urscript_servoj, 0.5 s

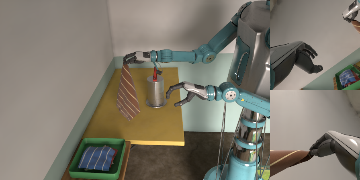R joints 40 3 -35 74 -44 -19 22, 689 -43 408, 93 -15 -35, 36 66 66, 0, tips 14 40 125, 23 48 125, 4 49 126. L joints -19 2 3 136 -3 -27 6, 435 260 357, 79 6 -62, -61 -4 -79, 40, tips 15 -19 124, 21 -74 125, 4 -75 125. Torso joints 473. Base. Camera 439 1079 865, 16 -86 -48, -99 -14 -8
servoj([0.7018, 0.0456, -0.6074, 1.2951, -0.7628, -0.3305, 0.3841]) # right
rq_move(255) # right
set_thumb([0.014, 0.040, 0.125]) # right
set_index([0.023, 0.048, 0.125]) # right
set_middle([0.004, 0.049, 0.126]) # right
servoj([-0.3242, 0.0336, 0.0606, 2.3700, -0.0599, -0.4648, 0.1041]) # left
rq_move(148) # left
set_thumb([0.015, -0.019, 0.124]) # left
set_index([0.021, -0.074, 0.125]) # left
set_middle([0.004, -0.075, 0.125]) # left
set_torso([0.473])
set_base([0.000, 0.000, 0.0000])

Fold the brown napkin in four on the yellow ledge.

servoj([0.6037, -0.0218, -0.5220, 1.2532, -1.0223, -0.2378, 0.5193]) # right
set_thumb([0.017, 0.060, 0.118]) # right
set_index([0.020, 0.038, 0.121]) # right
set_middle([0.004, 0.043, 0.123]) # right
servoj([-0.3231, 0.0340, 0.0603, 2.3711, -0.0595, -0.4669, 0.1042]) # left
set_thumb([0.015, -0.019, 0.125]) # left
set_index([0.021, -0.075, 0.126]) # left
set_base([0.000, 0.000, 0.0003])
